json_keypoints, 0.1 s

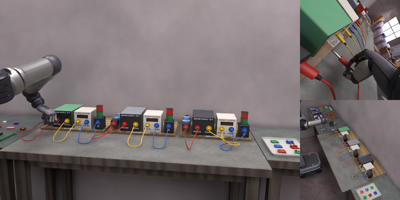R 506 -129 41, 1 0 -100, -8 -100 0, 0, tips 15 31 90, 16 44 92, 6 38 52, -8 36 47. Base. Camera -898 -839 469, 97 14 -19, 15 -99 1
{"arm": {"points": [504.9, -129.6, 161.0, 506.9, -119.2, 41.0, 505.2, -139.1, 40.9], "thumb": [14.5, 30.8, 90.0], "index": [15.9, 43.5, 91.6], "middle": [5.5, 38.1, 52.3], "ring": [-8.5, 35.8, 46.9]}, "base": [0.0, 0.0, 0.000]}

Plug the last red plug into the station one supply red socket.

{"arm": {"points": [517.7, -129.5, 162.3, 515.2, -118.7, 42.4, 513.5, -138.7, 42.3], "thumb": [16.5, 42.6, 83.3], "index": [18.9, 31.6, 83.7], "middle": [5.5, 38.2, 52.2], "ring": [-8.5, 35.8, 46.8]}}
